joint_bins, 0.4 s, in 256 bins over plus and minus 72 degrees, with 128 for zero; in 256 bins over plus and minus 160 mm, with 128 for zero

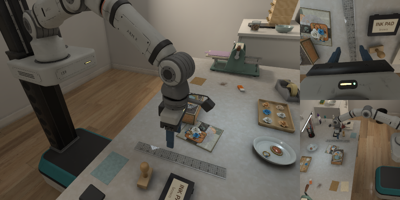R joints 12 69 54 1 57 -14, 766 -141 840, 1 2 -100, 4 -100 -1, 60. Torso joints 552. Camera 893 -518 1221, -41 74 -53, 89 46 -4

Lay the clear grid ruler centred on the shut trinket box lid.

128 130 125 127 130 126 140 128
